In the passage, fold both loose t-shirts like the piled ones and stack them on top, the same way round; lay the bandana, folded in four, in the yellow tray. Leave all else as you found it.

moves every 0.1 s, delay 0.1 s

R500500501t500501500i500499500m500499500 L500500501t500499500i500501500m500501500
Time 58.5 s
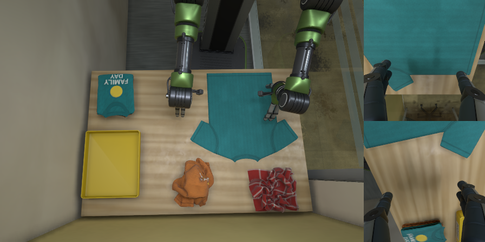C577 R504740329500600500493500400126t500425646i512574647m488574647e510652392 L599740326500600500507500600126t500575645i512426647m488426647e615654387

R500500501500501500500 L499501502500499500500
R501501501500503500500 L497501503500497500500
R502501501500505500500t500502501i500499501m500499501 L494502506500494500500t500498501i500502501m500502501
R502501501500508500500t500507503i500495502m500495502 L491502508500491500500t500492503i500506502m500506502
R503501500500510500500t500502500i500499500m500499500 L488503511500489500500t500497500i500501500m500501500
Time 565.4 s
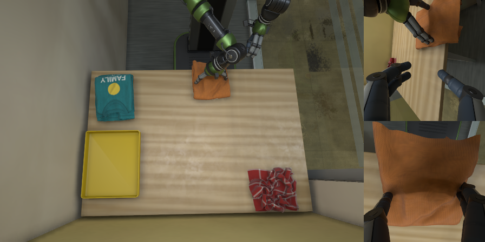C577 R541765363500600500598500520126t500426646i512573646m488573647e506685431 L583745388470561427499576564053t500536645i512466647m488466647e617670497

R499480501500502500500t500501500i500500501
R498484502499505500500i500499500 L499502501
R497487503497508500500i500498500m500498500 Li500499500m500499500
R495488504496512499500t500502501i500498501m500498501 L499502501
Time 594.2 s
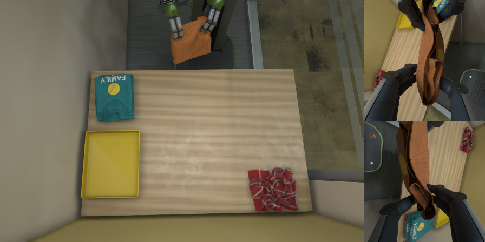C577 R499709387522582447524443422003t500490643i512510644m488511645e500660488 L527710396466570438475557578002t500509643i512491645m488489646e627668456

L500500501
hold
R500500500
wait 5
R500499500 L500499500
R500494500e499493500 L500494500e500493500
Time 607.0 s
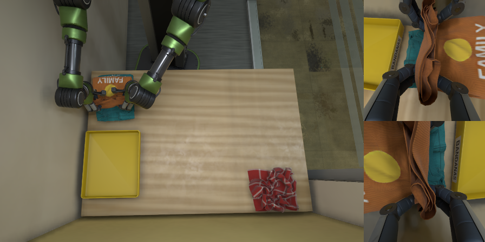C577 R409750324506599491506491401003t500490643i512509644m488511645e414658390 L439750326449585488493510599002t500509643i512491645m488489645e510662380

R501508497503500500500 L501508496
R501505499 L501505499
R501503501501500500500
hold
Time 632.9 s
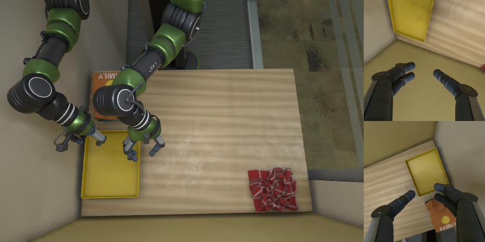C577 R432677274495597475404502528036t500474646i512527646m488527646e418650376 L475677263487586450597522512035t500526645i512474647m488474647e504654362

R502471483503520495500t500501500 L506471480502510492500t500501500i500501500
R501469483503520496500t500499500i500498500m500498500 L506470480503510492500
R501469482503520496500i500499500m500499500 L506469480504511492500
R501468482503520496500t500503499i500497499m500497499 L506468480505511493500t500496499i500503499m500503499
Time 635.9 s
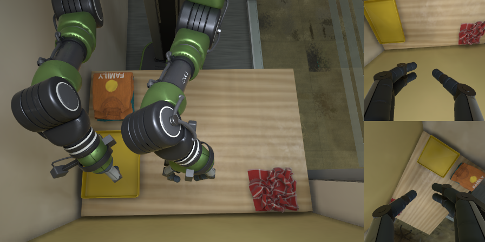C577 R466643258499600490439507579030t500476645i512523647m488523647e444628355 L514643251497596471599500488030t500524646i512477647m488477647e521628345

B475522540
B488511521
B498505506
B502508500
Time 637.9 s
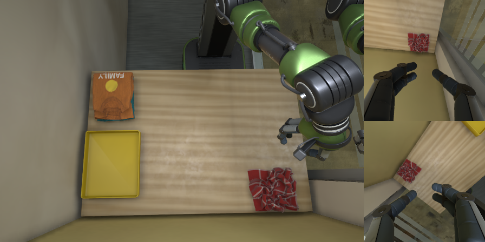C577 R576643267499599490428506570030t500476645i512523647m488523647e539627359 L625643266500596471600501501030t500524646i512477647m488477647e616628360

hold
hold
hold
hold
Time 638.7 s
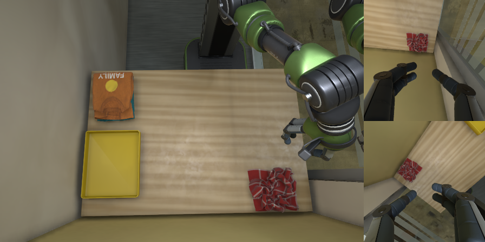C577 R577643267499599490428507570030t500476645i512523647m488523647e541627359 L626643266500596471600500501030t500524646i512477647m488477647e618628360

hold
hold
hold
hold
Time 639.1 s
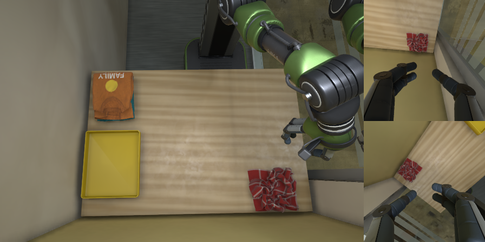C577 R577642267499599490428507570030t500476645i512523647m488523647e541627359 L626642267500596471600500501030t500524646i512477647m488477647e618628360

R500501501 L500501501
R500504502e500502499 L500504502e500502499
R499508502e500507499 L499508502e500507499
R499512502e500511499 L500512502e500511499
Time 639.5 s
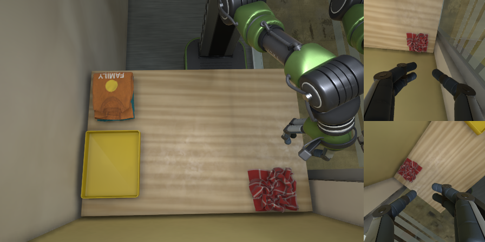C577 R577643267499599490428507570030t500476645i512523647m488523647e541628359 L626643267500596471600500501030t500524646i512477647m488477647e618629360

R500516501e500514498 L500516501e500514498
R500519501e500518498 L500519501e500518498
R500523501e500522498 L500523501e500522498
R500526501e500524499 L500526501e500524499
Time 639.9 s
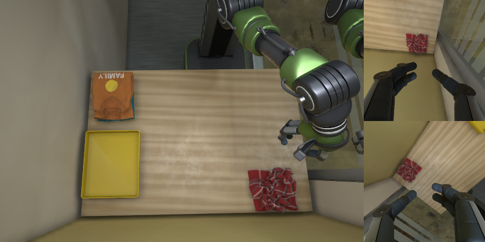C577 R577648267499599490428507570030t500476645i512523647m488523647e541633359 L626648267500596471600500501030t500524646i512477647m488477647e618633360

R500530501e500525500 L500529501e500525500
R500532501e499526501 L499532501e500526501
R500529502e500525500 L499529502e500525500
R500527502e500524500 L499527502e500524500
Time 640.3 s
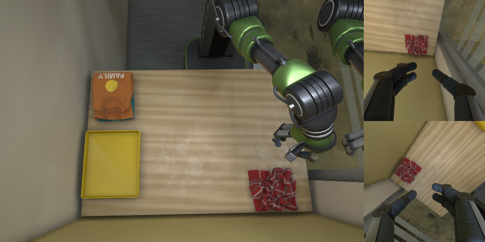C577 R577660267499599490428507570030t500476645i512523647m488523647e541645360 L626660266500596471600500501030t500524646i512477647m488477647e618645360

R499523502e500522499 L500524501e500522499
R499524501e500522499 L500524501e500522499
R499523501e500522498 L500523501e500522498
R500524501e500523498 L500524502e500523499
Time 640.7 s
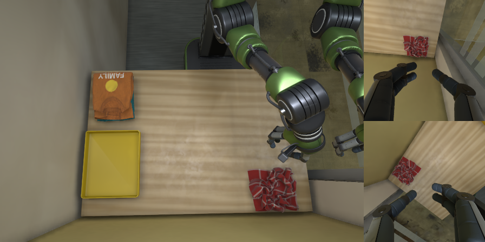C577 R577668267499599490428507570030t500476645i512523647m488523647e541651360 L626668267500596471600500501030t500524646i512477647m488477647e618652360

R500525501e500523499 L500525501e500524499
R500525501e500523499 L500525501e500523499
R500524501e500523499 L500524501e500523499
R500525502e500524499 L500525502e500523499
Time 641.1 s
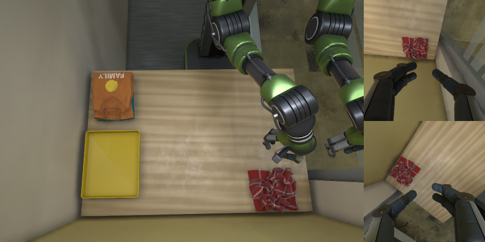C577 R577677267499599490428507570030t500476645i512523647m488523647e541660360 L626677267500596471600500501030t500524646i512477647m488477647e618661360

R500525502e500523499 L500525502e500524499
R500525502e500523499 L500525501e500523499
R500524501e500523499 L500524501e500522499
R499524501e500522499 L500524501e500522499
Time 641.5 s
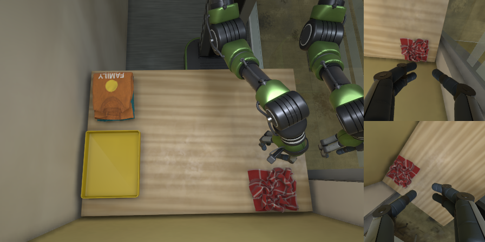C577 R577685267499599490428507570030t500476645i512523647m488523647e541669360 L626686267500596471600500501030t500524646i512477647m488477647e618669360

R499524501e500522499 L499524501e500522499
R499524501e500522499 L499524501e500522499
R500524501e500522499 L499524501e500523499
R500524501e500523499 L500523502e500523499
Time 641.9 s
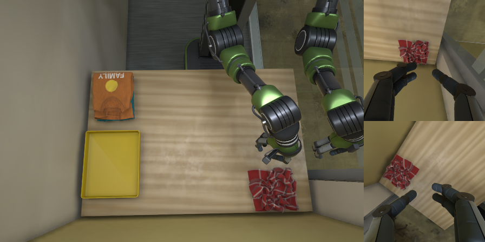C577 R577694267499599490428507570030t500476645i512523647m488523647e541678360 L626694267500596471600500501030t500524646i512477647m488477647e618678360

R500524501e500523499 L500523502e500523499
R500523501e500523499 L500524501e500523499
R500525501e500523499 L500526501e500523499
R500525501e500523499 L500525501e500523499
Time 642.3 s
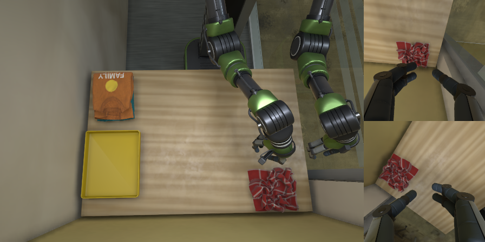C577 R577704267499599490428507570030t500476645i512523647m488523647e541688360 L626704267500596471600500501030t500524646i512477647m488477647e618689360

R500524501e500523499 L500524501e500523499
R500524502e500524499 L500524501e500523499
R500525502e500524499 L500525501e500524499
R500526501e500524499 L500526501e500524499
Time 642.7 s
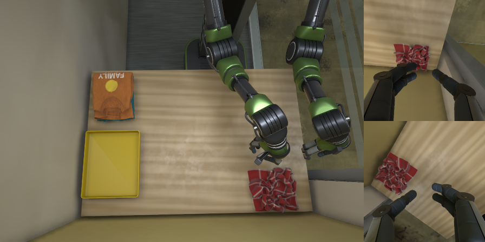C577 R577711267499599490428507570030t500476645i512523647m488523647e541695360 L626711267500596471600500501030t500524646i512477647m488477647e618696360

R499525501e500524499 L500525501e500524499
R499526501e500524499 L500526501e500524499
R499525501e500524499 L500525501e500524499
R500525501e500524499 L499525501e500524499
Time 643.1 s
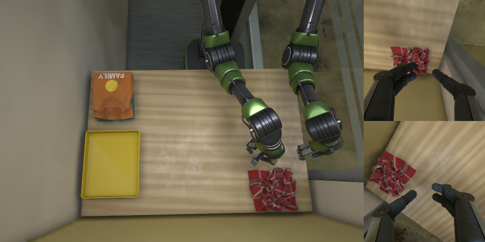C577 R577722267499599490428507570030t500476645i512523647m488523647e541707360 L626722267500596471600500501030t500524646i512477647m488477647e618707360

R500525501e500524499 L499525501e500524499
R500526501e500524499 L500525501e500524499
R500526501e500524499 L500526501e500524499
R500526501e500524499 L500526501e500524499
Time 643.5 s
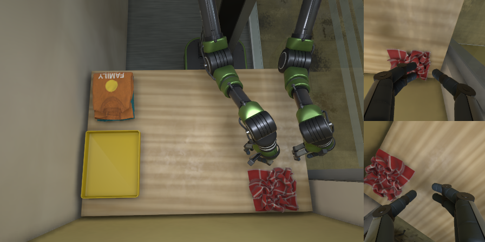C577 R577730267499599490428507570030t500476645i512523647m488523647e541713360 L626730267500596471600500501030t500524646i512477647m488477647e618714360

R500524501e500523499 L500524501e500524499
R500521501e500522498 L500521501e500523498
R500517501e501520497 L500517501e500520497
R500514501e500515498 L500514501e500515498
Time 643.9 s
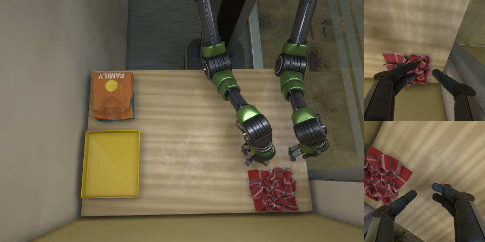C577 R577739267499599490428507570030t500476645i512523647m488523647e541724359 L626739267500596471600500501030t500524646i512477647m488477647e618725360

R500510501e500510499 L500510501e500510499
hold
hold
hold
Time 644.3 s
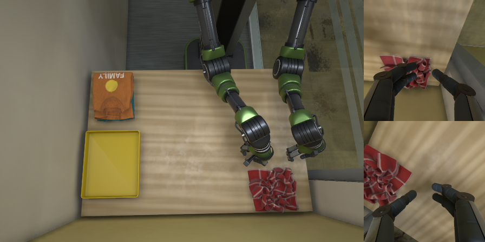C577 R577742267499599490428507570030t500476645i512523647m488523647e541727359 L626742267500596471600500501030t500524646i512477647m488477647e618727360

R499502501
hold
hold
R500501501
R501503499 L500503500500500501500
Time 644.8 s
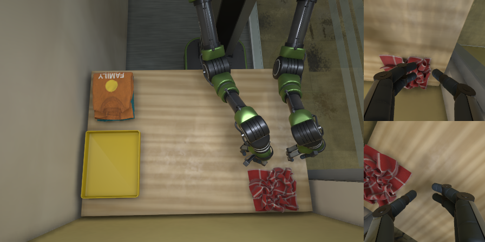C577 R577742267499599490428507570030t500476645i512523647m488523647e541727359 L626742267500596471600500501030t500524646i512477647m488477647e618727360

R501505497 L500505499501500502500t500501500m500499500
R502508494 L500509497502501504500
R503511491500499499500i500499499m500499499 L500511495502501506500t500502500i500499500m500498500
R504515489t500501500 L501514493503501508500t500501500
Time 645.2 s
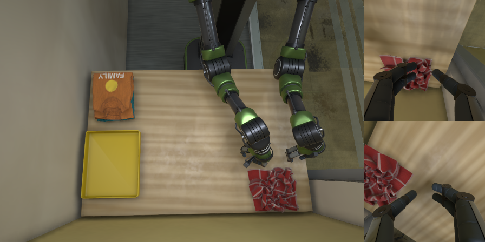C577 R578744266499599490428507570030t500476645i512523647m488523647e541726359 L626744266497596472600503501031t500525646i512477647m488477647e619727359

R504517487501499499500 L501515492503501509500t500501500i500498500m500498500
R505517487501499500500t500504499i500497499m500497499 L502516492504502510500
R505517486501499500500t500499500i500501500m500501500 L501515491504502510500t500502500i500498500m500498500
R506518487501498500500t500503499i500498500m500498500 L501515490504502511500i500498500
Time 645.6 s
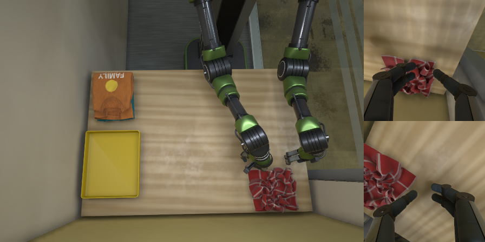C577 R579750261500600491428506569026t500478645i512521646m488521646e542723356 L626750263486596477599515500034t500526646i512475647m488475647e622724357

R506517486t500500501i500500501m500500501 L501515489503501511500t500502500i500498500m500498500
R506518486501499500500t500503500i500499500m500499500 L500514489503501511500
R506517486501499500500t500507498i500495499m500495499 L500514489503501511500
R507518487502499500500t500499500i500500501m500500501 L500514490503502510500
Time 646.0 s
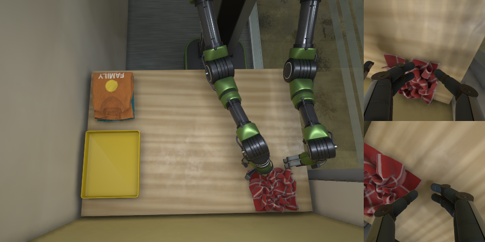C577 R582756255500600493426505568024t500479645i512521646m488521646e543717353 L626755258472594482596528499038t500528646i512473647m488473647e626719353

R507518488i500501501m500501501 L499515493503501509500
R507517490501500500500 L499514496502501507500
R506515493501500500500i500501500m500501500 L498512498501501505500
R505512495 L499511499500500503500
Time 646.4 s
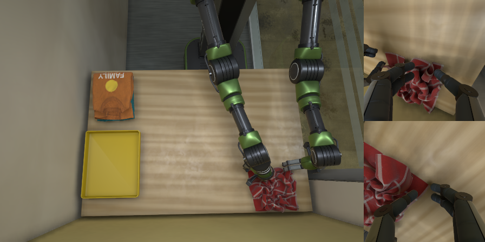C577 R584763251500600496426503567025t500478645i512521647m488520647e544707348 L626760256462591485592538499039t500528646i512473647m488473647e629713350

R503508499e506453486 L499508500500500502500
Re504466491
hold
L499501501
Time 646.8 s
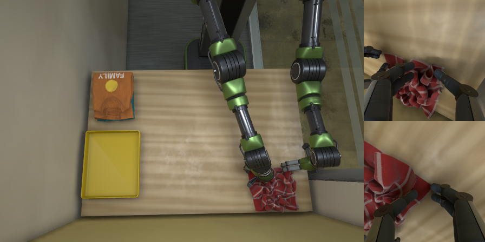C577 R586765250500600496426503567026t500478645i512521647m488521647e546690344 L625762255460590486591540498039t500528646i512473647m488473647e630711350

R499501502
hold
Re500500499 Le500499498
hold
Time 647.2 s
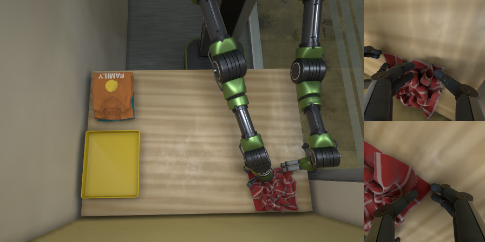C577 R586766250500600496426503567026t500478645i512521647m488521647e546691344 L625763255460590486591540498039t500528646i512473647m488473647e630711350

hold
hold
hold
R500500501499500500500e498527507
R499499503497500500500e496552514
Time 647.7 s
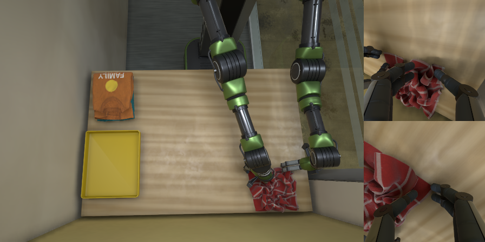C577 R586765249500600496426503567026t500478645i512521647m488521647e546692344 L625763255460591486592540498039t500528646i512473647m488473647e630712350

R498500505495500500500e496558517 L500500501
R498499505494500500500
R499499504494500500500
R500499503495500500500
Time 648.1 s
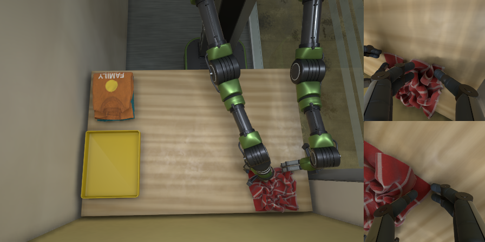C577 R585765250500600490426507567026t500478645i512521647m488521647e545711350 L625762255460591486592540498039t500528646i512473647m488473647e630712350

hold
hold
hold
hold
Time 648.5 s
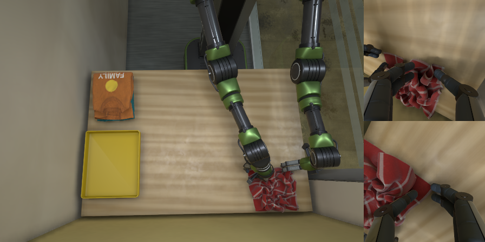C577 R585765250500599487426509566026t500478645i512521647m488521647e545713352 L625763255460590486592540498039t500528646i512473647m488473647e630712350

hold
R499499501e500504499 L500499501e500501498
Re500509499 Le500505498
Re500513499 Le500510498
Re500514498 Le500512497
Re501515498 Le500513497
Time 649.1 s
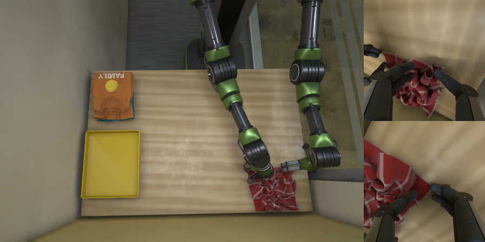C577 R585765250500599487426509566026t500478645i512521647m488521647e545716352 L625762255460591486592540498039t500528646i512473647m488473647e630714349

Re501516498 Le500514497
Re501514497 L499500502e500512497
R500500501e501513498 Le500510497
Re501509498 Le500507497
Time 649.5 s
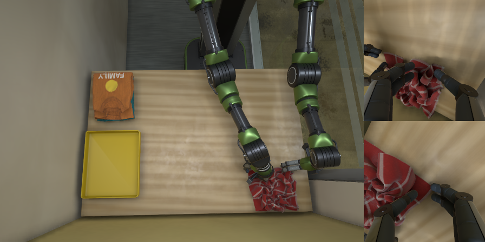C577 R585765250500599487426509566026t500478645i512521647m488521647e545724351 L625762255460591486592540499039t500528646i512473647m488473647e630721348

R500501501 L500501501
hold
hold
hold
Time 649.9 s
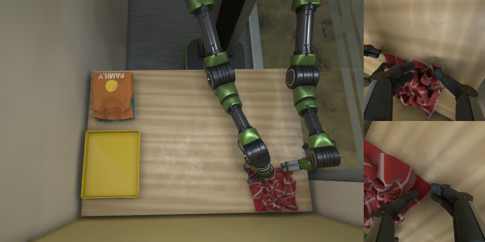C577 R585765250500599487426509566026t500478645i512521647m488521647e545725350 L625762255460591486592540498039t500528646i512473647m488473647e630723348

R499502501
R499503501501501500500
R500505500502501500500 L500502501
R500505499503500501500
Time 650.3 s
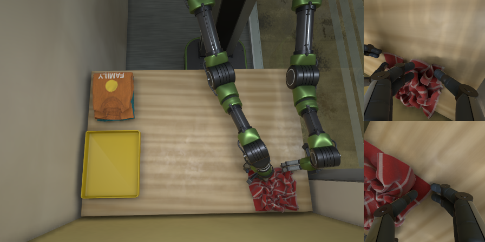C577 R585766250500599488426508567026t500478645i512521647m488521647e545724350 L625763255460590486592540498039t500528646i512473647m488473647e630723348

R501505498 L500503502
R502504497502500501500 L500503502500500501500
R504503497502500502500 L500503501
R505501496501500502500 L500503501
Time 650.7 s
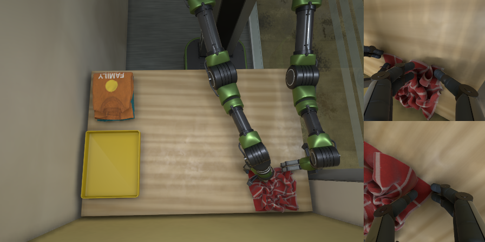C577 R586767249499600491426505567026t500478645i512521647m488521647e546720348 L625764255459590486591541498039t500528646i512473647m488473647e630723348

R505501497500500502500
L499503501
R502501500500500501500 L499502501
R501502501 L499503501
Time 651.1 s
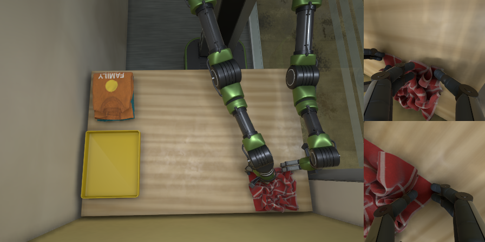C577 R587768248496600492426503567026t500478645i512521647m488521647e548712346 L625764255459590486591541499039t500528646i512473647m488473647e630723348

hold
hold
L500500501
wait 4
Rm500501500
hold
hold
hold
R499501501
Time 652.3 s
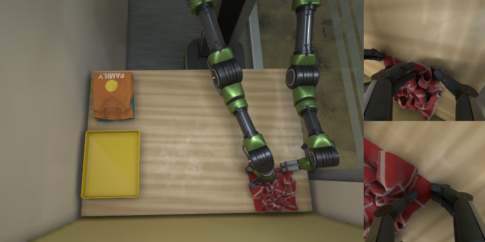C577 R588768248496600492426502567026t500478645i512521647m488521647e548710346 L625765255459590486591541498039t500528646i512473647m488473647e630723348

R499502501 L499501502
hold
R499503502 L498502501
hold
